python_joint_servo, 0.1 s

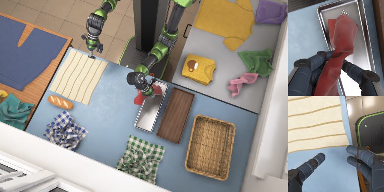R joints -9 -24 142 -12 -71 -164, 381 -200 155, 14 0 -99, -98 14 -14, 40, tips 0 -29 146, 12 28 147, -12 28 147. L joints -13 9 103 -43 -107 -116, 490 205 102, -14 6 -99, 36 93 0, 0, tips 0 6 143, 12 -7 145, -12 -6 145. Torso joints 627. Base. Camera 784 273 1268, -22 -7 -97, -36 93 1
right.servo_j([-0.155, -0.421, 2.476, -0.215, -1.244, -2.860])
right.gripper.move(0.040)
right.move_thumb(0.000, -0.029, 0.146)
right.move_index(0.012, 0.028, 0.147)
right.move_middle(-0.012, 0.028, 0.147)
left.servo_j([-0.225, 0.151, 1.790, -0.758, -1.873, -2.030])
left.gripper.move(0.000)
left.move_thumb(0.000, 0.006, 0.143)
left.move_index(0.012, -0.007, 0.145)
left.move_middle(-0.012, -0.006, 0.145)
torso.move(0.627)
base.move(0.000, 0.000, 0.000)

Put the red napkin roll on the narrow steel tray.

right.move_index(0.012, 0.028, 0.146)
left.servo_j([-0.187, 0.164, 1.771, -0.756, -1.898, -1.927])
left.move_thumb(0.000, -0.009, 0.135)
left.move_index(0.012, 0.006, 0.139)
left.move_middle(-0.012, 0.006, 0.139)
